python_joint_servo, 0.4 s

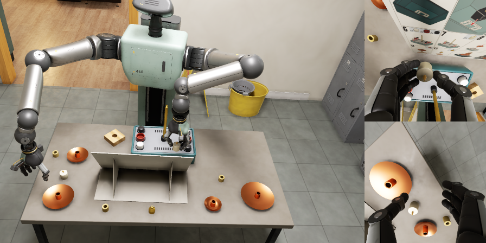R joints 101 41 -124 68 -67 18 -133, 621 -401 90, 0 1 -100, -33 -94 -1, 71, tips 0 -45 145, 23 43 146, 0 44 147, -23 43 146. L joints 123 39 -120 130 -68 14 -83, 412 179 193, -1 0 -100, 17 -99 0, 31, tips 0 24 145, 23 -20 146, 0 -24 147, -23 -19 146. Torso joints 688. Base. Camera 1485 232 1245, -76 -3 -65, -12 99 9
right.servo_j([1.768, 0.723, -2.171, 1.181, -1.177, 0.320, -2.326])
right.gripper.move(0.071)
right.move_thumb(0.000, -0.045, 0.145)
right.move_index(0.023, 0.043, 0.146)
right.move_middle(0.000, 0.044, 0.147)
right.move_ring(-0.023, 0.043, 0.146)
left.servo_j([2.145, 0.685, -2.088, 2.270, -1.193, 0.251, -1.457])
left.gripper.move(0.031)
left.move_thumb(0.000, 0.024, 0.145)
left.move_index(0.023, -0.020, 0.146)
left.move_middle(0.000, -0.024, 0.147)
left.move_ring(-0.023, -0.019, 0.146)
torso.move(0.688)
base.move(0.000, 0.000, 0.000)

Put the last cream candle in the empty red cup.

right.servo_j([1.767, 0.720, -2.172, 1.177, -1.177, 0.321, -2.327])
right.gripper.move(0.072)
right.move_index(0.023, 0.044, 0.146)
left.servo_j([2.146, 0.686, -2.087, 2.273, -1.193, 0.249, -1.455])
left.gripper.move(0.015)
left.move_thumb(0.000, 0.019, 0.144)
left.move_index(0.023, -0.018, 0.145)
left.move_middle(0.000, -0.018, 0.145)
left.move_ring(-0.023, -0.018, 0.145)
base.move(-0.078, -0.010, 0.099)
